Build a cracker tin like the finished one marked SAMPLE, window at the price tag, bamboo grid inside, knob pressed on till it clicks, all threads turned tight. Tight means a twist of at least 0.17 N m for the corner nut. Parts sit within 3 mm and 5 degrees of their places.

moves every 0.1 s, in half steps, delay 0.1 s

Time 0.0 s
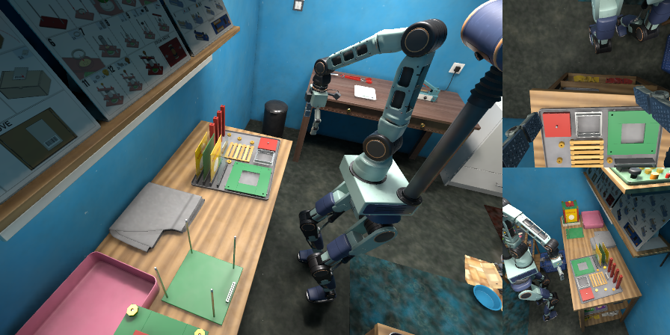C543 R582665506501600500503500400138e627549448

hold
R500494500
R500480500e502482499
R500464500e500464500
R498456501e500456500
R500458500e500458500
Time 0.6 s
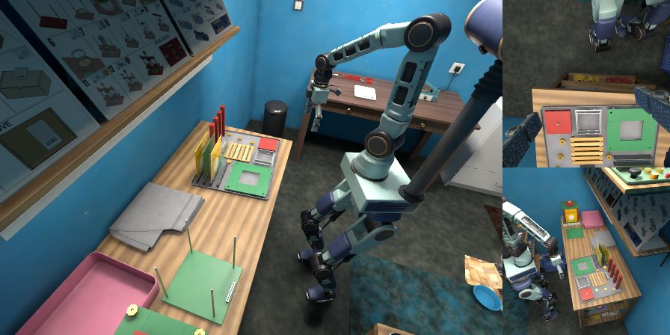C543 R582658506501600500503500400138e628542447

R500466500e497458504
R500482500e497474504
hold
hold
hold
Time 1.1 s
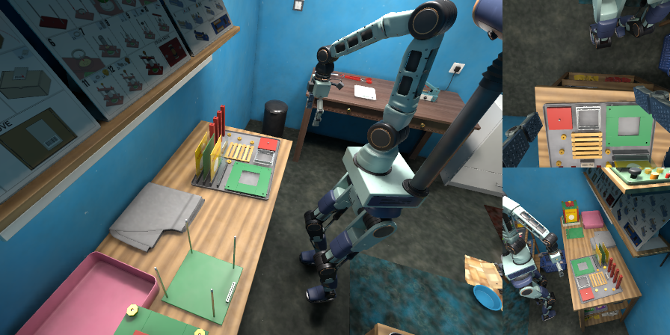C543 R582653506501600500503500400138e627537448

R500498500
hold
B503503495
B511509485
B521516472
B530522460
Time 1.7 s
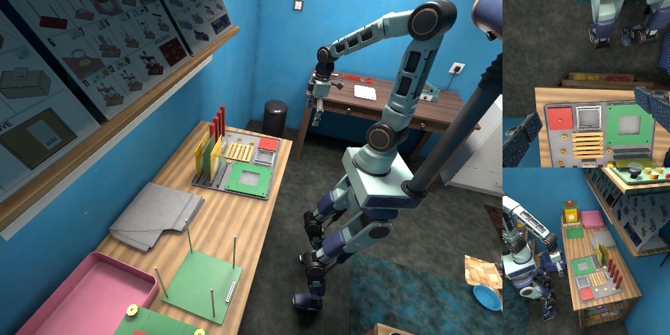C543 R581653505500600500499500400138e623537445

B537526452
B541529447
B541529446
B539528448
B534525454
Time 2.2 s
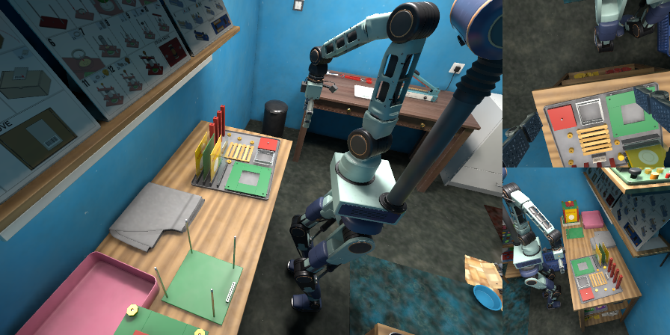C543 R572653500500600500479500402138e603537433

B527520464
B518513476
B508506488
hold
hold
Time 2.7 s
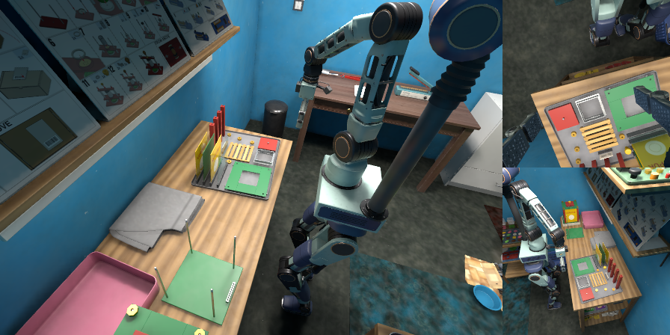C543 R569653499501600500471500404138e594537429

hold
hold
hold
R484514509500510500500
R464530517497524499500
